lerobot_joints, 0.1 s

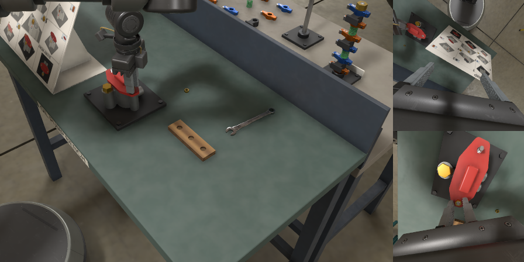R joints 87 55 -114 119 -67 -14 -132, 400 -363 95, 0 0 -100, 97 24 0, 21. L joints 148 -7 -130 98 -33 51 -160, 457 -8 447, 0 0 -100, 0 100 0, 110. Torso joints 853. Base. Camera -260 -934 803, 61 34 -72, 50 -86 2
{"right_j1.pos": 87.1, "right_j2.pos": 55.4, "right_j3.pos": -114.3, "right_j4.pos": 119.3, "right_j5.pos": -67.2, "right_j6.pos": -14.2, "right_j7.pos": -132.3, "right_grip.pos": 19, "left_j1.pos": 147.7, "left_j2.pos": -6.8, "left_j3.pos": -129.8, "left_j4.pos": 97.8, "left_j5.pos": -33.2, "left_j6.pos": 50.8, "left_j7.pos": -159.5, "left_grip.pos": 100, "t1.pos": 853.2, "forward.pos": 0.0, "left.pos": 0.0, "turn_left.pos": 0.0}

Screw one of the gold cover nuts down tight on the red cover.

{"right_j1.pos": 87.0, "right_j2.pos": 55.4, "right_j3.pos": -114.3, "right_j4.pos": 119.3, "right_j5.pos": -67.1, "right_j6.pos": -14.2, "right_j7.pos": -132.4, "right_grip.pos": 0, "left_j1.pos": 147.7, "left_j2.pos": -6.8, "left_j3.pos": -129.8, "left_j4.pos": 97.8, "left_j5.pos": -33.2, "left_j6.pos": 50.8, "left_j7.pos": -159.5, "left_grip.pos": 100, "t1.pos": 853.2, "forward.pos": -0.1, "left.pos": 0.0, "turn_left.pos": 0.0}
